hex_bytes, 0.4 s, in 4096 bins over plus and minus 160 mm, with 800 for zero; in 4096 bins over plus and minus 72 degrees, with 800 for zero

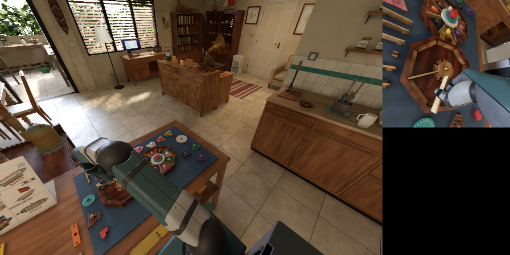R -481 719 410, -42 89 -19, 90 43 5, 0, tips 38 50 118, 20 47 120, 5 40 64. Base. Camera 1650, 0 61 79, 100 0 0

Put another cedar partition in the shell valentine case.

82C88686280180780DFFF800800800800800800800800800800800800
